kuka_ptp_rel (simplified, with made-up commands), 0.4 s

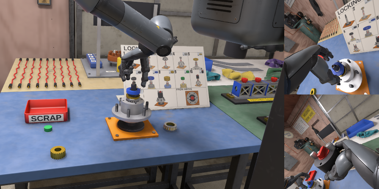R joints -67 62 11 124 13 30 113, 349 -353 346, 41 88 -26, 91 -42 0, 77, tips 10 1 123, 28 93 125, 6 95 125, -17 96 121. L joints 71 40 -105 116 27 -81 126, 478 20 199, 0 0 -100, -97 -26 0, 67, tips 17 -5 124, 27 -88 125, 6 -89 125, -13 -40 67. Torso joints 912. Base. Camera -294 539 505, 76 -55 -36, -56 -83 8

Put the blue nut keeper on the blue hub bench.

R: PTP_REL {A1 -0.04, A2 0.10, A3 0.09, A4 -0.20, A5 0.07, A6 0.24, A7 0.12}
R: GRIP(61.6)
R: SET_ring({ring_x 0.0, ring_y 1.3, ring_z -0.7})
L: PTP_REL {A1 -1.94, A2 -2.81, A3 -2.12, A4 -4.57, A5 -2.23, A6 2.11, A7 1.41}
L: GRIP(67.3)
